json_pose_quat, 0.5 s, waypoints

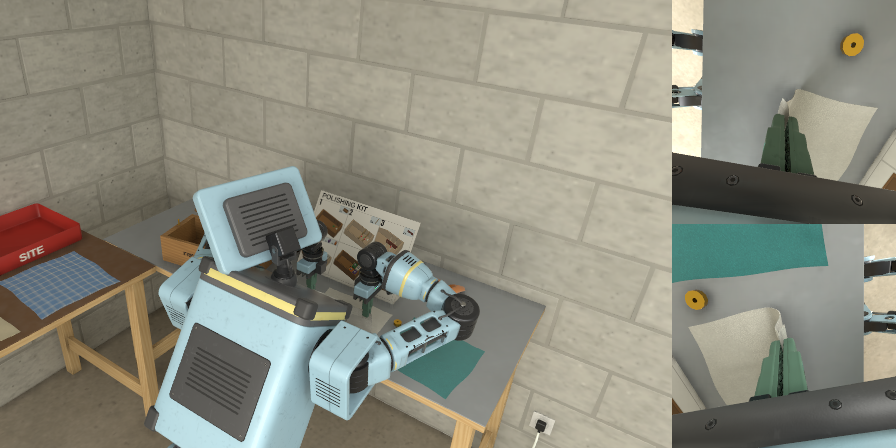R 422 -113 96, 0 0 -100, -100 0 0, 2. L 426 102 96, 1 1 -100, 100 0 1, 2. Base. Camera -798 -701 1137, 76 45 -48, 53 -84 6
{"right": {"position": [0.422, -0.113, 0.096], "rotation": [0.001, 0.706, -0.708, 0.001], "gripper": 0.002}, "left": {"position": [0.426, 0.102, 0.096], "rotation": [0.000, 0.706, 0.708, 0.004], "gripper": 0.002}, "base": [0.000, 0.000, 0.000]}

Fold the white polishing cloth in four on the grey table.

{"right": {"position": [0.461, -0.116, 0.092], "rotation": [0.001, 0.706, -0.709, 0.002], "gripper": 0.001}, "left": {"position": [0.462, 0.100, 0.091], "gripper": 0.000}}
